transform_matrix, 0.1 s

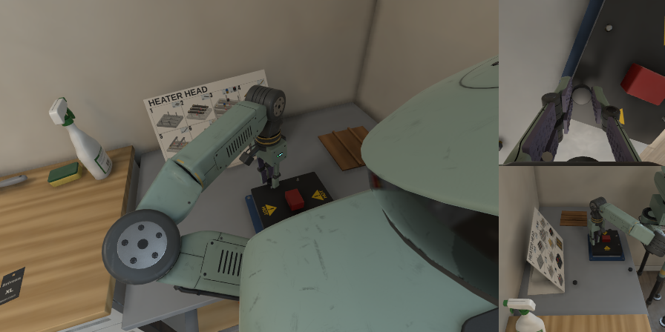R 559 54 946, 0 0 -100, -92 -39 0, 24. Base. Camera 106 176 1459, 71 -10 -69, -25 -96 -11
matrix: 0.385 -0.923 -0.002 0.559 -0.923 -0.385 0.000 0.054 -0.001 0.001 -1.000 0.946; gripper: 0.024
base: 0.000 0.000 0.000

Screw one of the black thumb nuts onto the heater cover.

matrix: 0.385 -0.923 -0.001 0.559 -0.923 -0.385 0.001 0.054 -0.001 0.001 -1.000 0.942; gripper: 0.019
